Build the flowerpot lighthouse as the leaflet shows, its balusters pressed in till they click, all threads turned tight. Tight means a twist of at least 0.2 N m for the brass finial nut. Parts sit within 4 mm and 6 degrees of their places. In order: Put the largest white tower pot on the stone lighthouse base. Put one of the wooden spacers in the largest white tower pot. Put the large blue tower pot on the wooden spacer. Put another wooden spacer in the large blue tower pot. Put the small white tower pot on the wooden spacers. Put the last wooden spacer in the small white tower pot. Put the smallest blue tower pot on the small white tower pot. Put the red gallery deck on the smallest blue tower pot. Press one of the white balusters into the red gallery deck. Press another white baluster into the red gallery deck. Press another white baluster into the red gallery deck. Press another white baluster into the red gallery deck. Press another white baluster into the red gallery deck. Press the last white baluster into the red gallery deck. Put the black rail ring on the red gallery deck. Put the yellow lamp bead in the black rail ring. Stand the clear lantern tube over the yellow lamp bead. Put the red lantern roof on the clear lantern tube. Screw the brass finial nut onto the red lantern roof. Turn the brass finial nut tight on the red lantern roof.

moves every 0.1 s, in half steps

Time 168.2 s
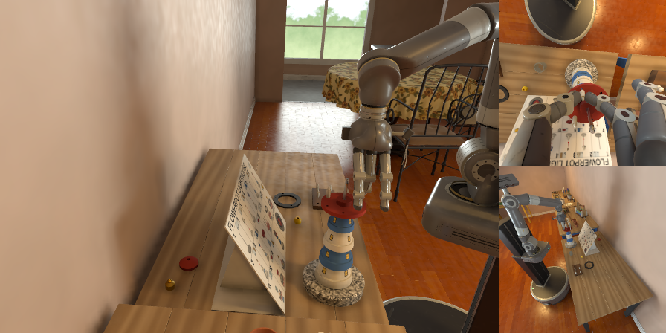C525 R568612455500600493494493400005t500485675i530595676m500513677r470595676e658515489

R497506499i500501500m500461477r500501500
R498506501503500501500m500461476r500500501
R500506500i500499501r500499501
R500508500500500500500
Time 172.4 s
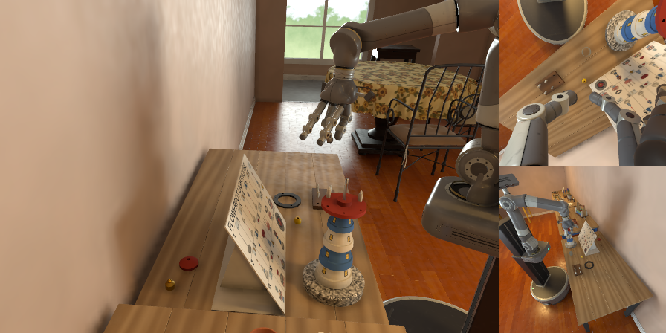C525 R562604523495600494430492429024t500476676i530625657m500523678r470625657e658515494

R506548596503518501500
R505560590502516499500
R504570581500514500500
R504578574501510502500
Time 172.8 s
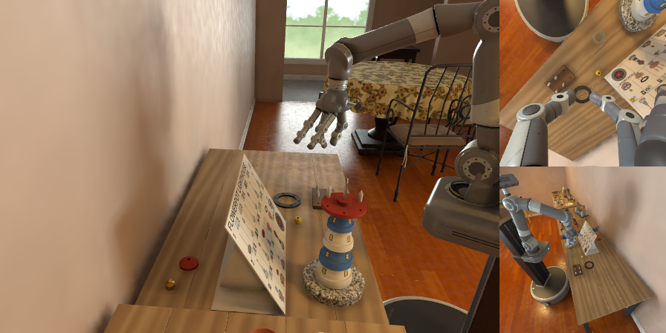C525 R563618542495600494422492438024t500476676i530625657m500523678r470625657e651516501

R504586565503508501500
R503590556503506501500
R503594552501506502500
R503596549501504502500
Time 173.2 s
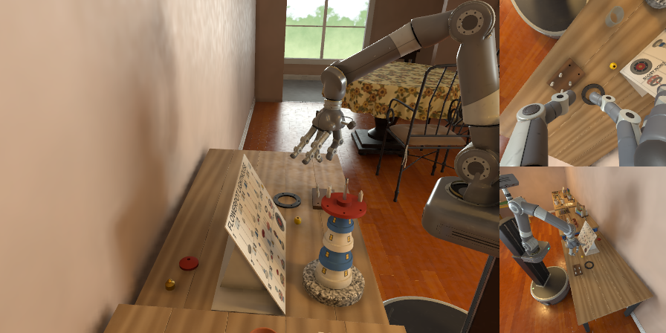C525 R564635554495600495419493442024t500476676i530625657m500523678r470625657e642519512

R502598547501504502500
R502596543501504502500
R502588538
R501578532501502502500
